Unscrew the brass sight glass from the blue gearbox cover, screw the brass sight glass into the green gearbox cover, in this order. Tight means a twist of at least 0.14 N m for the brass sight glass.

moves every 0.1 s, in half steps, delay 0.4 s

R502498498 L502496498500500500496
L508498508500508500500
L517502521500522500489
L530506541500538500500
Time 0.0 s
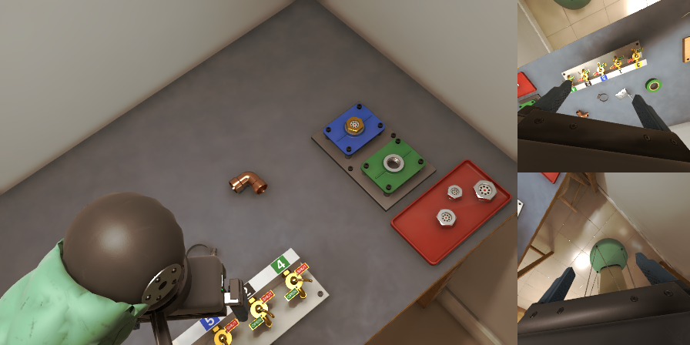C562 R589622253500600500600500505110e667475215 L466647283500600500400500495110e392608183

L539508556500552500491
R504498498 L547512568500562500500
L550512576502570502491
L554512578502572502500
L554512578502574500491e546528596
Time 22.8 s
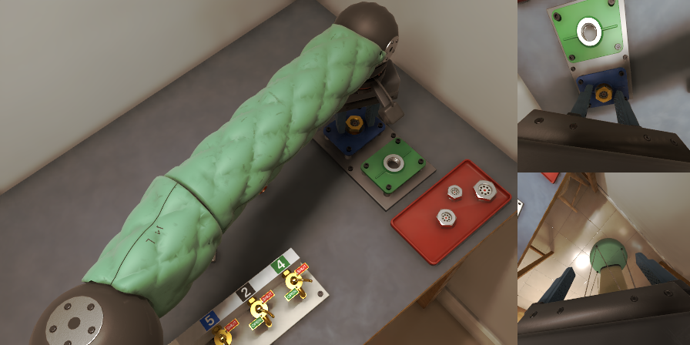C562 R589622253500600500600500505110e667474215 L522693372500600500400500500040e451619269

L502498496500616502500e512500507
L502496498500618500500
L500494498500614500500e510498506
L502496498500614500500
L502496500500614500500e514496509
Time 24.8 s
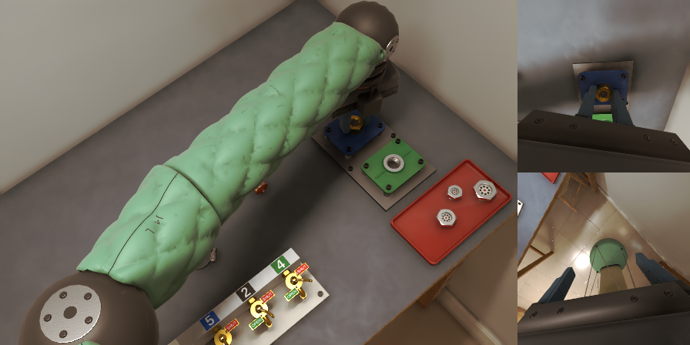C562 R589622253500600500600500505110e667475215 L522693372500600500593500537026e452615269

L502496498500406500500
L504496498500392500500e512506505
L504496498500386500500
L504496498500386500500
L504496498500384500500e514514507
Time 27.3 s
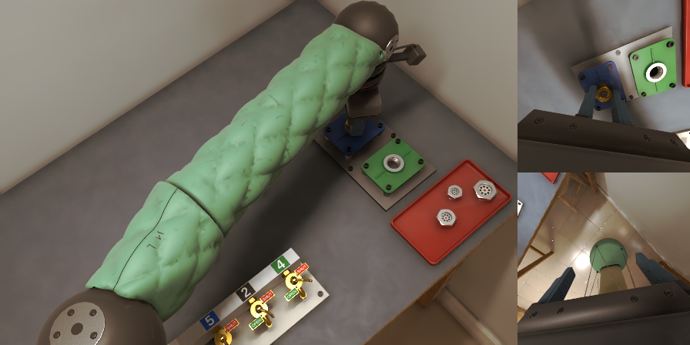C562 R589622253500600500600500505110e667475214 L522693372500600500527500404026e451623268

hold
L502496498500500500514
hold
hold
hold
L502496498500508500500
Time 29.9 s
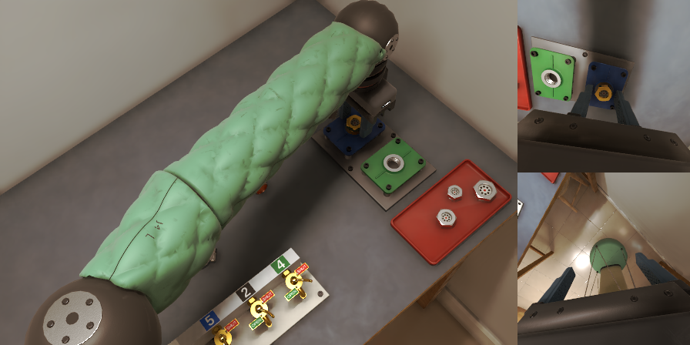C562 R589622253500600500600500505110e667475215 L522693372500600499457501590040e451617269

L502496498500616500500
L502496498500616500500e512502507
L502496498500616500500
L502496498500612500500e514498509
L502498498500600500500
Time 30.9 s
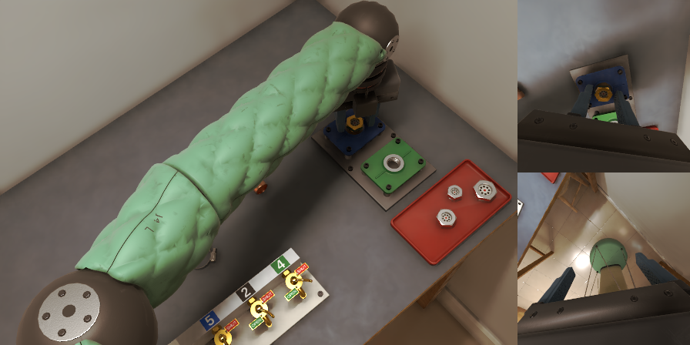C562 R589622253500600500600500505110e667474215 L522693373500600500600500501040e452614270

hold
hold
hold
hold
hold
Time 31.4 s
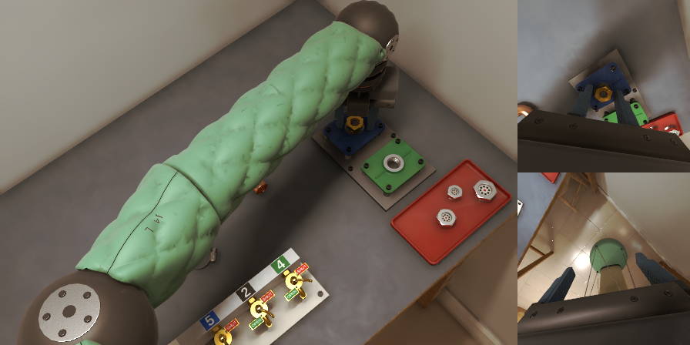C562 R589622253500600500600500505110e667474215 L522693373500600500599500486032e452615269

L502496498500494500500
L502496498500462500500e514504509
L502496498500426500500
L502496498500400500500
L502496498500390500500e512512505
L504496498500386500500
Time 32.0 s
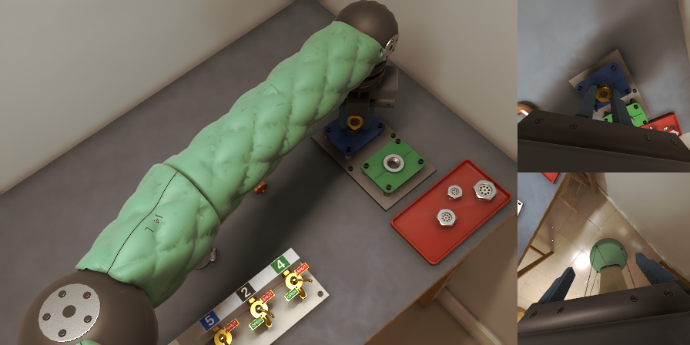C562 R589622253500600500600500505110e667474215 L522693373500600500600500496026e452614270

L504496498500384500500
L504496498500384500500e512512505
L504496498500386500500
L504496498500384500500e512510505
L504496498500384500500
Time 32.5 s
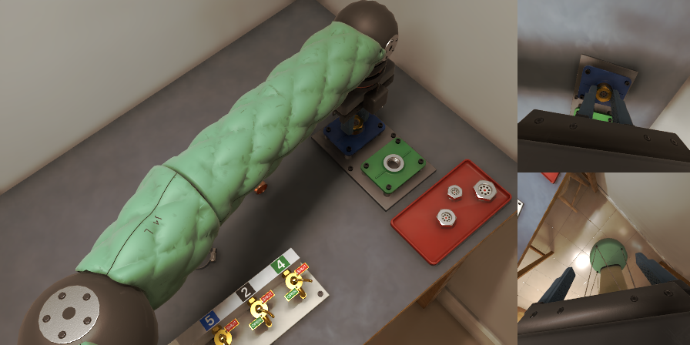C562 R589622253500600500600500505110e667474215 L522693373500600500559500581026e451616269

L504496498500384500500e514512507
L504496498500386500500
L504496498500386500500
L504496498500386500500e514512507
L504496498500384500500
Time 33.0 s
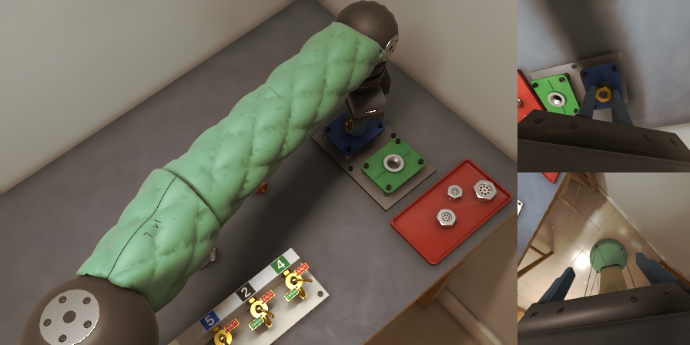C562 R589622253500600500600500505110e667475215 L522693372500600500459500591026e451617269

L504496500500382500500
L504496500500386500500e516516507
L502496500500384500500
L502496500500384500500e514510507
L502494500500382500500
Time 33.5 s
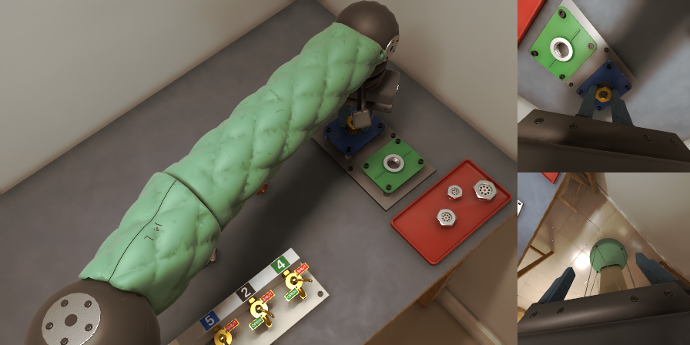C562 R589622253500600500600500505110e667475215 L522693372500600500401500511026e451619269

L502494500500382500500
L502492498500386500500e514512507
L502492498500400500500e512508505
L502490498500418500500e512508505
L502494498502452500500
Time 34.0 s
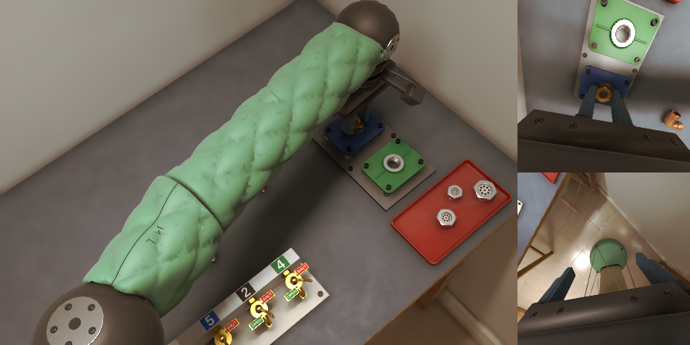C562 R589622253500600500600500505110e667475215 L522693372500600500441500419026e452621268

hold
hold
hold
L502490498500498500500
L504484496
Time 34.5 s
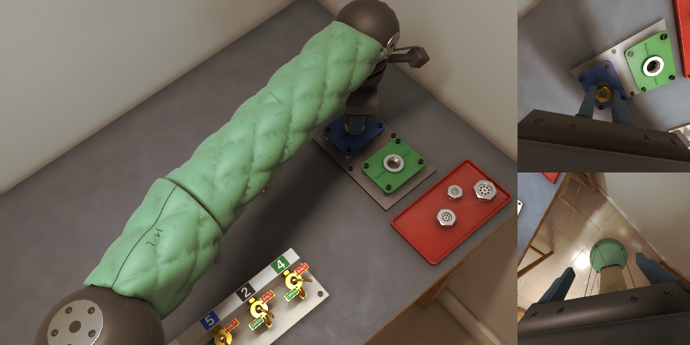C562 R589622253500600500600500505110e667475215 L522692372500600500496500400026e451622268

L509480488500494500500
L519482477500490500500
L530486461500488500500
L540490448498488500500
L545494442498488502500e500506498
L545498442500488500500e500508498
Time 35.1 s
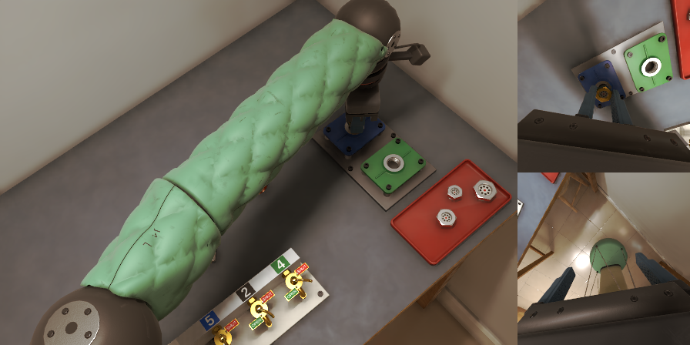C562 R589622253500600500600500505110e667475215 L523690371500600500499500400026e450621267

L538504450500488500500e502512498
L528508461498488500500e506516500
L519510477498492500500e510514504
L512508489500494500500
L506504496
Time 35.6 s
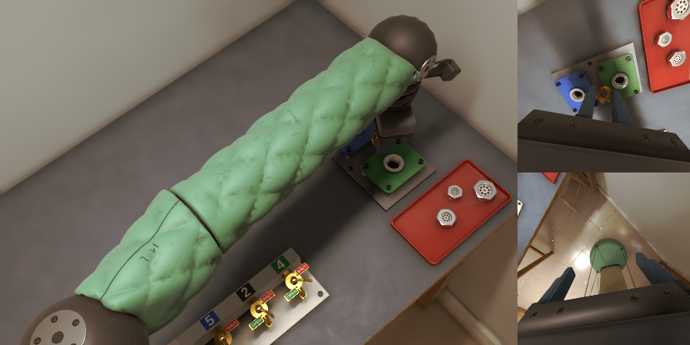C562 R589622253500600500600500505110e667474215 L533689358500600501510500401026e447622265

hold
hold
hold
L500498498
L500500498
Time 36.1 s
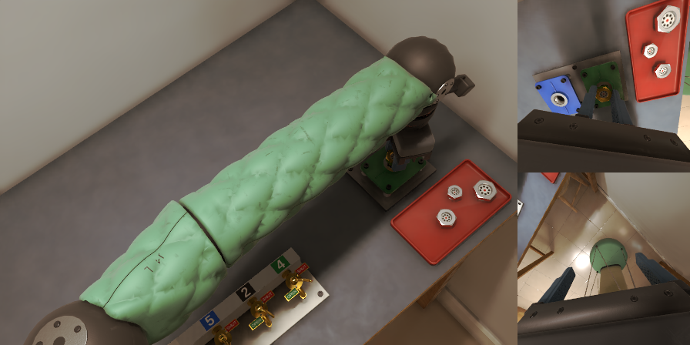C562 R589622253500600500600500505110e667474215 L537691354500600500516500401026e448624265

L502504498
L502504498
hold
L500500498500506500500
L500500498500534500500
L500500498500566500500
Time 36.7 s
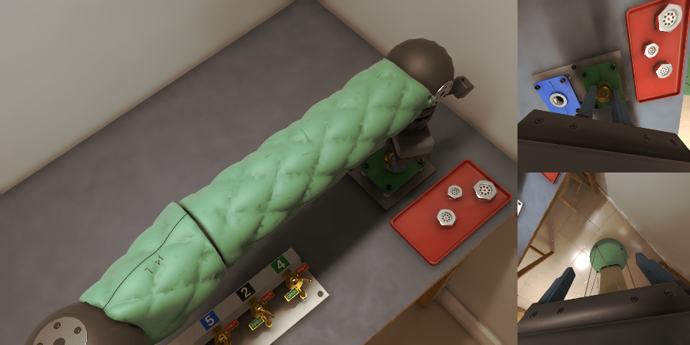C562 R589622253500600500600500505110e667474215 L536692354500600500516500401026e448624265

L500500498500592500500e508494508
L502500498500608500500
L502500498500614500500e508492508
L502500498500618500500
L500500498500618500500e508492508
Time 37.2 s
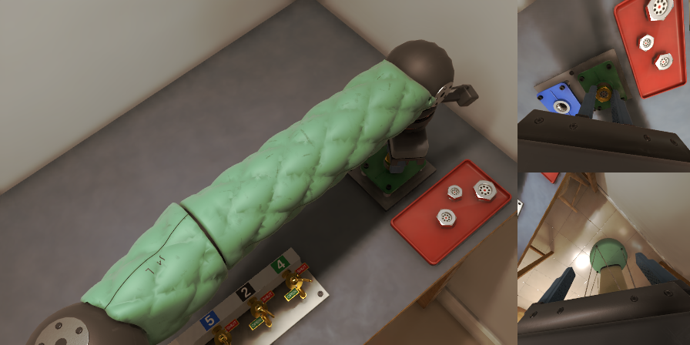C562 R589622253500600500600500505110e667474215 L536693354500600500484500401026e448623265

L500500498500618500500
L500500498500618500500e508490508
L500500498500614500500
L500500498500616500500
L502500498500618500500e510498508
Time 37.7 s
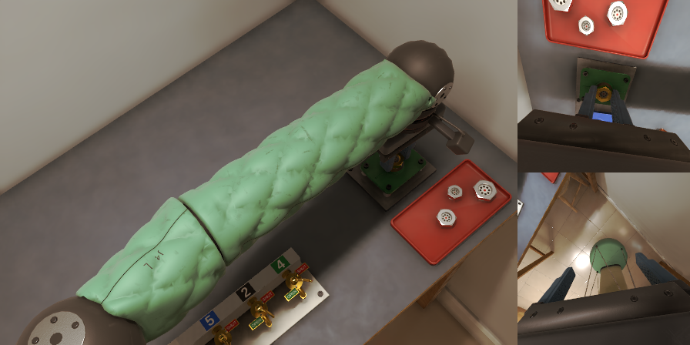C562 R589622253500600500600500505110e667475215 L536693354500600500404500473026e447620266

L502500498500618500500
L502500498500616500500e510492510
L502500498500618500500
L502500498500616500500
L502500498500614500500e510496508
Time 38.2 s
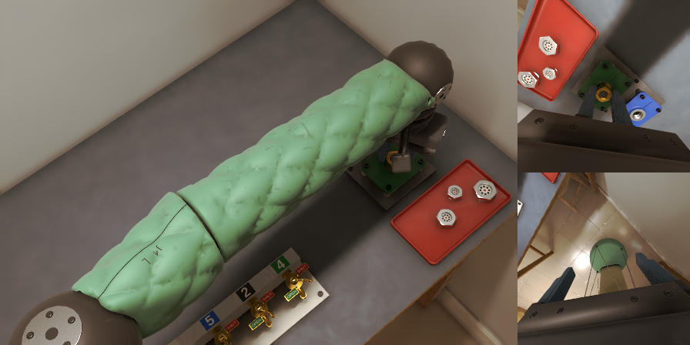C562 R589622253500600500600500505110e666474215 L536693354500600500421500561026e447617266

L502498498500616500500
L502498498500614500500
L502496498500616500500e510498508
L502496498500616500500
L502496498500612500500e510496508
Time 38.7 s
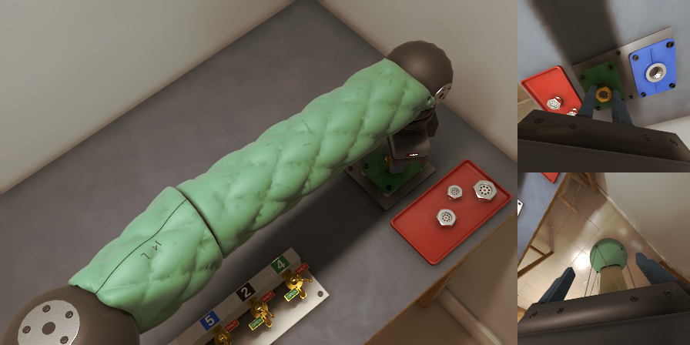C562 R589622253500600500600500505110e667475215 L536693354500600500514500599026e447614267

L502494498500590500500
L502494498500564500500
L502494498500534500500
hold
L500494498500502500500
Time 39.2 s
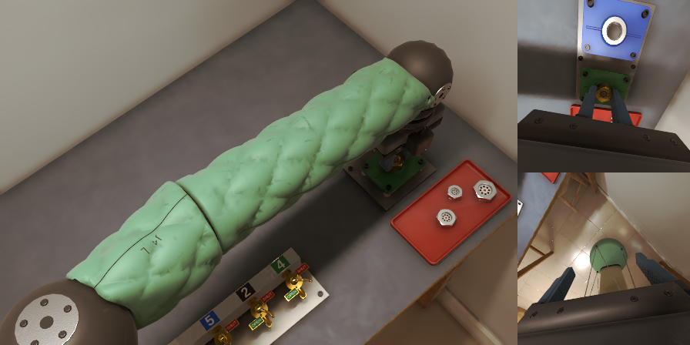C562 R589622253500600500600500505110e667474215 L536693354500600500592500539026e448612267

hold
hold
L502494498500500500514
hold
hold
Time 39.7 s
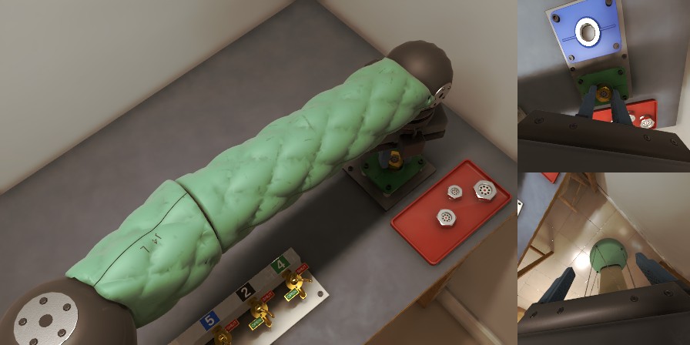C562 R589622253500600500600500505110e667474215 L536693354500600500598500518026e447613267

hold
L502498498500494502500
L502498498500470502500
L502496498500440500500e508504506
L500496498500410500500
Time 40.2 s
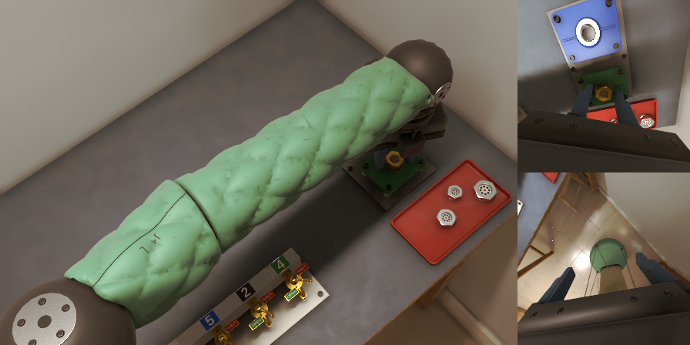C562 R589622253500600500600500505110e667474215 L536692354500600500598500518040e447612267

L502496498500394500500
L502498498500386500500e510516504
L502498498500386500500
L502496498500384500500e510510506
L502498496500384502500
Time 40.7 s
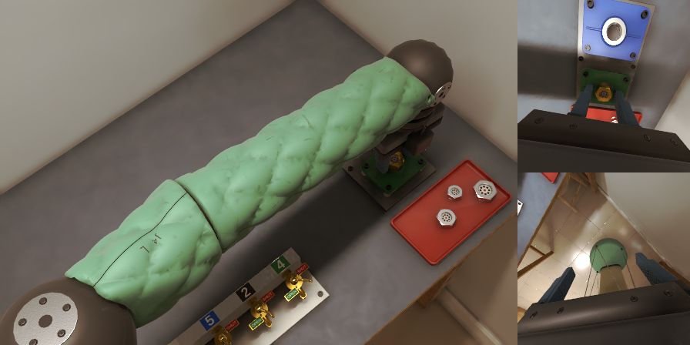C562 R589622253500600500600500505110e667475214 L536692354500600500571500571040e447613267

L502496498500384502500
L502496498500384500500e510514506
L502498498500386500500
L502496500502384500500
L502498498500384500500e510518504
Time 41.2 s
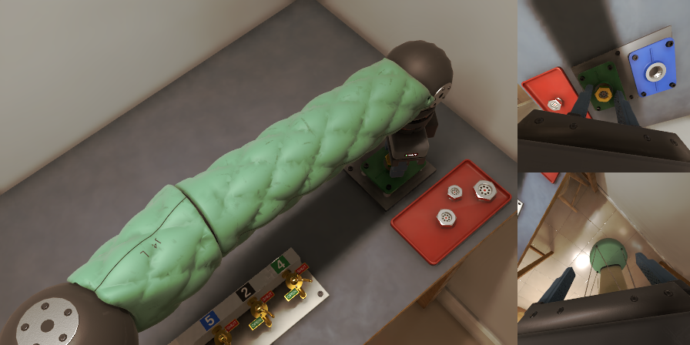C562 R589622253500600500600500505110e667474215 L536692354500600500475500597040e447616267

L500498498500384500500
L502496498500384500500e510516504
L502498496500386500500
L504496498500384500500e510512506
L502498498500386500500
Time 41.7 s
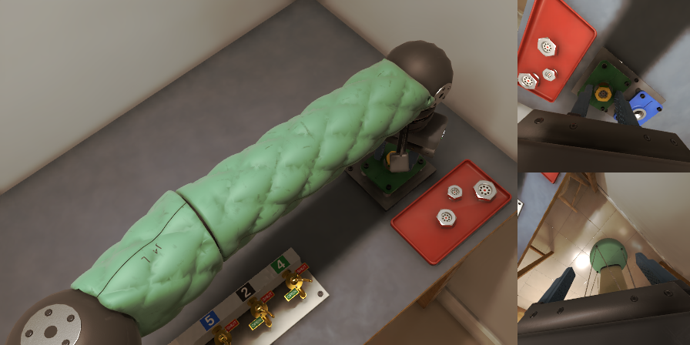C562 R589622253500600500600500505110e667474215 L536693354500600500404500527040e447618266

L502494500500382500500
L502496498500390500500e510516504
L502498498500414502500
L502498498500444502500
L502498498500474500500
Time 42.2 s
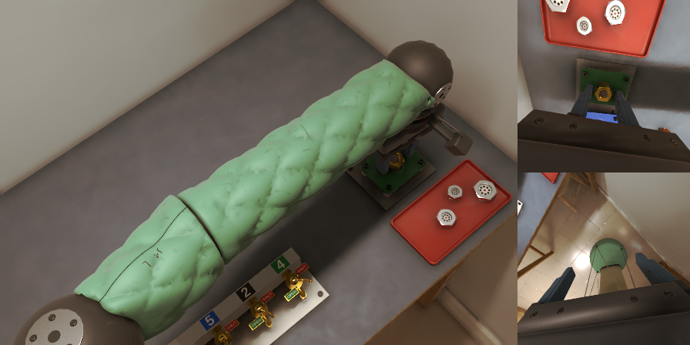C562 R589622253500600500600500505110e667475215 L536693354500600500429500430040e447621265

hold
hold
L502496498502500500460
hold
hold
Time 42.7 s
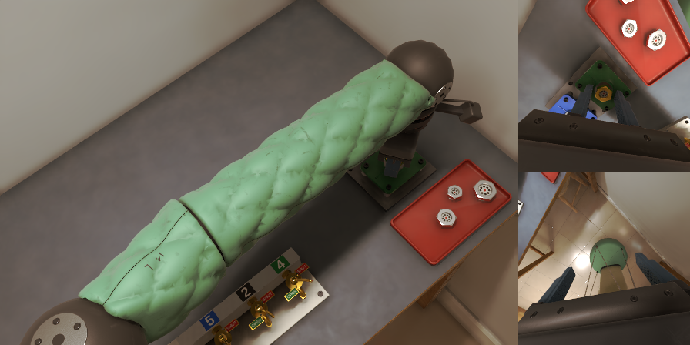C562 R589622253500600500600500505110e667475215 L536693354500600500467500406040e447623265

hold
L502496498500508500500
L502496498500548500500
L502496498500590500500e510492510
L502496498500610500500
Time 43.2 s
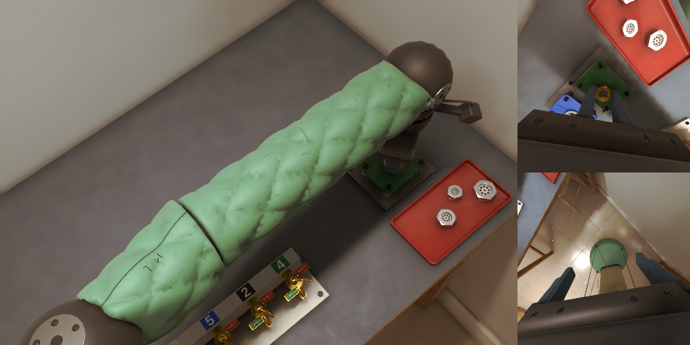C562 R589622253500600500600500505110e667475215 L536693354500600500467500406026e447623265

L502496498500616502500
L502496496500616502500e510496508
L502496496500614500500
L502496496500614500500e510490510
L502496496500618502500
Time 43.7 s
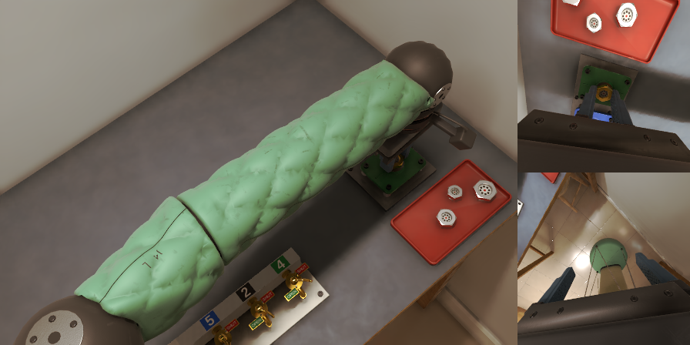C562 R589622253500600500600500505110e667475215 L536693354500600500412500453026e447621266

L502496496500616502500
L500496496500618500500e510494510
L500496496500614500500
L500496498500616502500
L500496498500616502500e512494509
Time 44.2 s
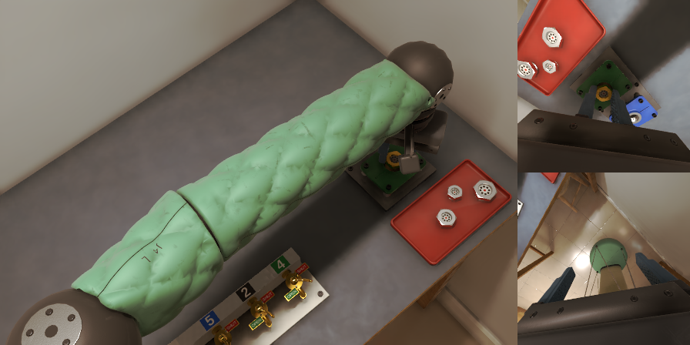C562 R589622253500600500600500505110e667474215 L536693354500600500415500553026e447618266

L500496498500616500500
L500496498500614502500
L500496498500616502500e510496508
L500496498500616500500
L500496498500618500500e510496508
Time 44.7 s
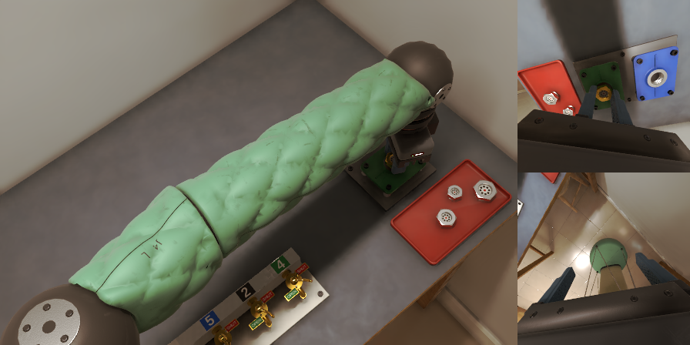C562 R589622253500600500600500505110e667475215 L537693354501600500502500600026e447615267

L500496498500614500500
L500496498502610500500e510498508
L500496498502570500500
hold
hold
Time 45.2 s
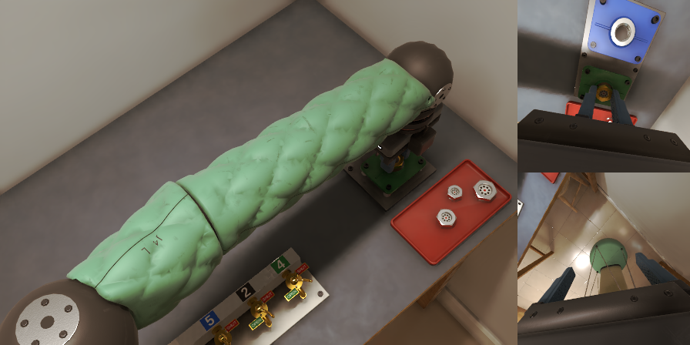C562 R589622253500600500600500505110e667475215 L536693354500600500588500547026e448613267

hold
L500496500500500500514
hold
hold
hold
L504498498500482500500
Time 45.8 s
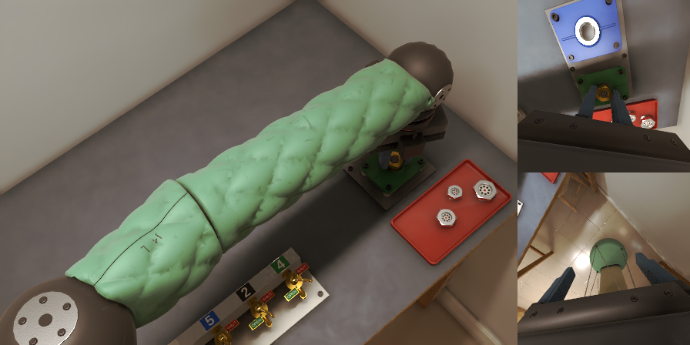C562 R589622253500600500600500505110e667474215 L536693354500600500598500518026e448612267

L504496498500454500500
L502496498500424502500e510510506
L502496498500400502500
L502496498502390500500e508514504
L502498498502386500500
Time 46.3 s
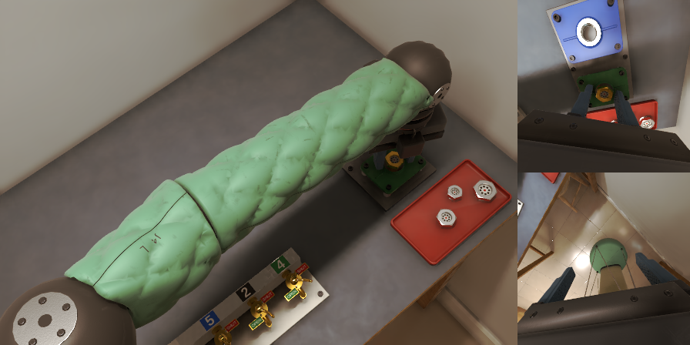C562 R589622253500600500600500505110e667474215 L536693354500600500596500527040e448613267

L500496498500386500500e508512504
L502498496500386500500
L502496498500384500500e510512506
L504498498500384500500
L502496498500386500500e510512506
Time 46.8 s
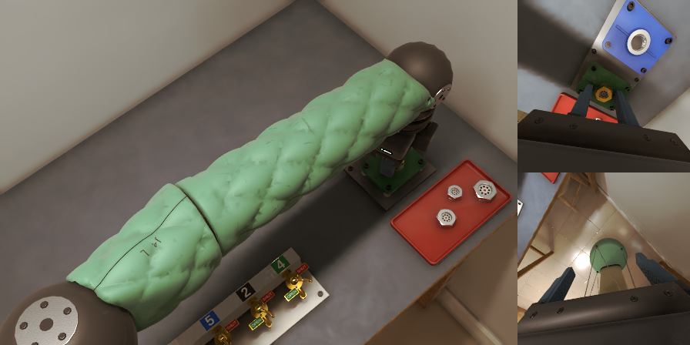C562 R589622253500600500600500505110e667474215 L536693354500600500527500596040e447615267

L502498498500386500500
L502494500500384500500
L502496498500386500500e510518504
L502496498500386500500
L502498498500384500500e510510506
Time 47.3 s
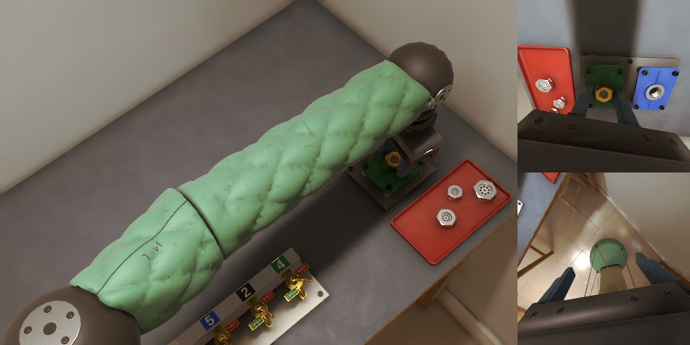C562 R589622253500600500600500505110e667475215 L536693354500600500437500578040e447617266

L502498498500384500500
L502496498500386500500
L502496496500384500500e508520502
L502496498500384500500
L502496500502400500500
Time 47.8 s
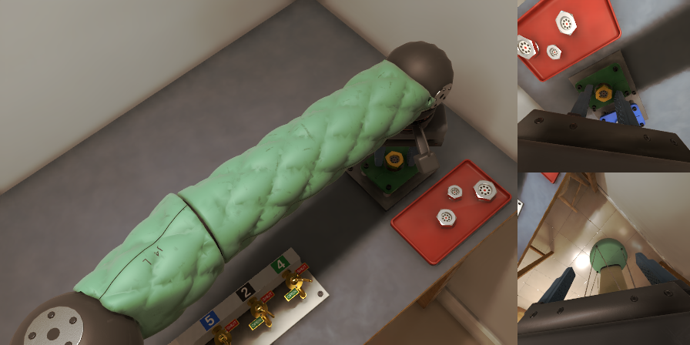C562 R589622253500600500600500505110e667475215 L536693354500600500401500486040e447619266

L502498498500430500500e510512504
L502498498500458500500
L502494498500482500500
hold
L502496498
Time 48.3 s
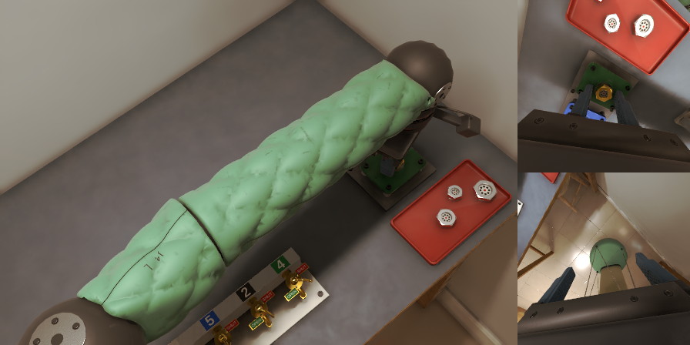C562 R589622253500600500600500505110e667475215 L536693354500600500455500410040e447623265

L502496500500502500460
hold
L502496498
hold
hold
